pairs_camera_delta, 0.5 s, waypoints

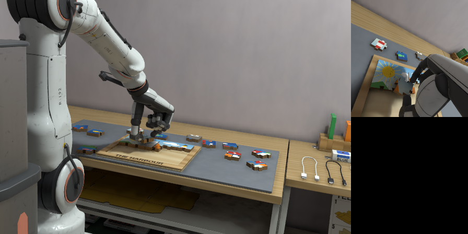R -93 75 1281, -9 96 25, 64 -14 76, 23, tips 24 36 155, 24 98 157, 9 64 89, -14 60 80, -31 60 72. Base. Camera 434, 8 -97 -24

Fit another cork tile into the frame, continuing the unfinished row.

position x=+59 y=+8 z=-1 rotation rx=+1.9 ry=-14.2 rz=-3.8 grip=-15 thumb thumb_x=+1 thumb_y=+15 thumb_z=-5 index index_x=+2 index_y=-13 index_z=-6 middle middle_x=+0 middle_y=+0 middle_z=+0 ring ring_x=-1 ring_y=+0 ring_z=+1 little little_x=+1 little_y=+0 little_z=+0 | base forward=+0 left=+0 turn_left=+0.0
